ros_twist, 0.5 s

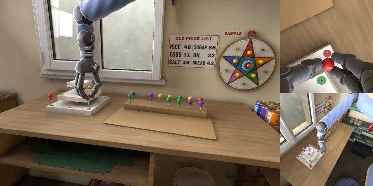R 668 -104 955, -2 0 -100, -83 55 2, 13, tips 0 -18 176, 15 18 178, -15 17 178. Base. Camera -104 -498 1196, 95 17 -26, 19 -98 2

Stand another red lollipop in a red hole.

twist: {linear: {x: 0.000, y: -0.001, z: -0.024}, angular: {x: 0.00, y: 0.00, z: 0.00}}
gripper: {position: 0.000}
thumb: {thumb_x: 0.000, thumb_y: 0.000, thumb_z: 0.000}
index: {index_x: 0.000, index_y: 0.000, index_z: 0.000}
middle: {middle_x: 0.000, middle_y: 0.000, middle_z: 0.000}
cmd_vel: {linear: {x: 0.000, y: 0.000}, angular: {z: 0.000}}
